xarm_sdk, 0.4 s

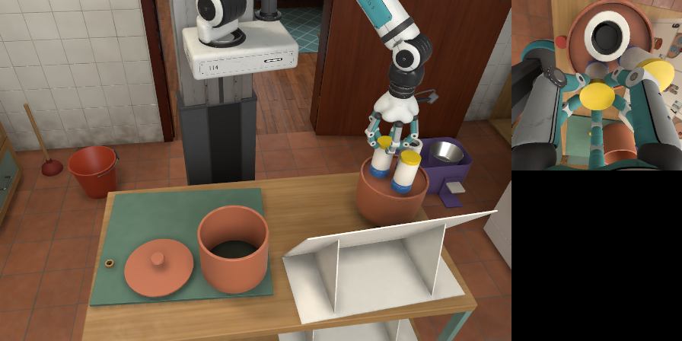R 530 333 242, 0 1 -100, 59 -81 0, 44, tips 0 -29 146, 29 -9 146, 17 25 146, -17 24 146, -28 -9 146. Base. Camera 1265 -246 922, -71 21 -67, 28 96 1
arm.set_servo_cartesian([529.7, 333.3, 242.1, -179.8, -0.3, 35.9])
arm.set_gripper_position(235)
arm.move_thumb(0.0, -29.4, 146.3)
arm.move_index(28.8, -9.2, 145.8)
arm.move_middle(17.4, 24.8, 146.4)
arm.move_ring(-17.4, 24.1, 146.0)
arm.move_little(-27.7, -9.4, 145.5)
base.move(0.0, 0.0, 0.0)

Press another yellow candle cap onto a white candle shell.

arm.set_servo_cartesian([529.6, 332.9, 241.5, -179.7, 0.0, 35.9])
arm.set_gripper_position(263)
arm.move_thumb(0.0, -32.9, 146.5)
arm.move_index(31.9, -10.4, 146.0)
arm.move_middle(19.6, 27.4, 146.7)
arm.move_ring(-19.2, 26.8, 146.2)
arm.move_little(-31.0, -10.3, 145.8)
base.move(0.1, 0.1, 0.0)
